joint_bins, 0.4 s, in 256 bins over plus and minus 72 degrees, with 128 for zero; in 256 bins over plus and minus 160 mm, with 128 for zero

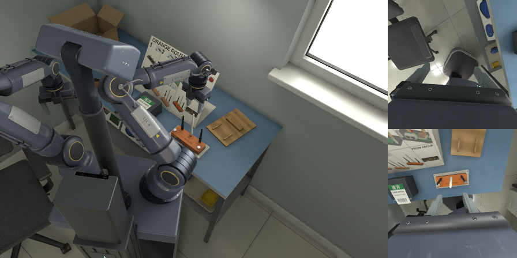R joints -70 63 -115 111 43 86 164, 358 -229 251, 0 0 -100, -57 -82 0, 50. L joints -8 -11 -14 125 -25 66 29, 279 300 213, 0 0 -100, 41 -91 0, 110. Torso joints 486. Base. Camera -443 -239 1119, 62 0 -79, 11 -99 8

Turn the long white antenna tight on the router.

done
